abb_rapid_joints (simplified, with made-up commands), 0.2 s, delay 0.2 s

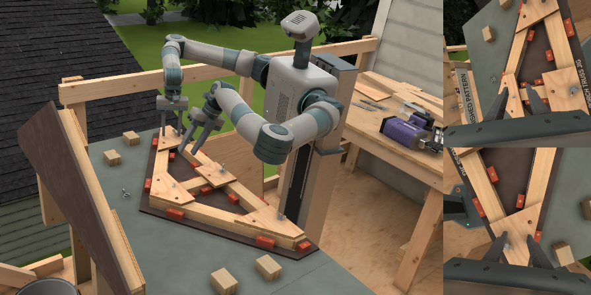R joints 96 44 -96 120 -87 86 4, 519 -196 76, 0 1 -100, 95 -31 -1, 54. L joints 97 36 -85 128 -105 87 7, 556 94 161, 40 -12 -91, -91 -10 -39, 48. Torso joints 680. Base. Camera 1085 1395 977, -40 -77 -49, -91 41 9
T_ROB_R: MoveAbsJ [95.9,44.3,-95.8,120.0,-87.1,85.9,3.7], v10, fine, tool0;
T_ROB_R: g_MoveTo 53.8;
T_ROB_L: MoveAbsJ [97.0,35.6,-85.5,128.4,-104.6,87.2,7.3], v10, fine, tool0;
T_ROB_L: g_MoveTo 47.6;
Set_torso [679.8];
Set_base [0.0,0.0,0.0];

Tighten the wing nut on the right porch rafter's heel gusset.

T_ROB_R: MoveAbsJ [97.2,47.9,-97.3,117.0,-86.6,85.9,-8.3], v100, fine, tool0;
T_ROB_L: MoveAbsJ [97.4,35.6,-85.2,128.4,-104.0,87.4,7.2], v10, fine, tool0;
Set_torso [676.0];
Set_base [0.0,-0.1,0.0];
